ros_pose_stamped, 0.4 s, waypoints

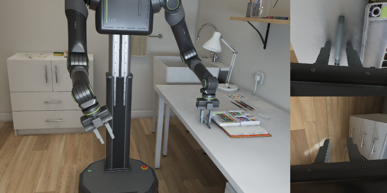R 538 -109 73, -4 42 -91, -8 90 42, 34. L 263 432 13, 0 0 -100, 12 99 0, 32. Camera 1510 -163 562, -93 19 -31, 19 98 5
right_pose: {position: {x: 0.5385, y: -0.1087, z: 0.0727}, orientation: {x: 0.043, y: -0.975, z: -0.217, w: 0.013}}
right_gripper: {position: 0.0340}
left_pose: {position: {x: 0.2630, y: 0.4316, z: 0.0134}, orientation: {x: -0.062, y: -0.998, z: 0.000, w: 0.001}}
left_gripper: {position: 0.0320}

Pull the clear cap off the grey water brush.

right_pose: {position: {x: 0.5381, y: -0.1087, z: 0.0728}, orientation: {x: 0.043, y: -0.975, z: -0.217, w: 0.013}}
left_pose: {position: {x: 0.2636, y: 0.4314, z: 0.0136}, orientation: {x: -0.062, y: -0.998, z: 0.000, w: 0.001}}
left_gripper: {position: 0.0090}
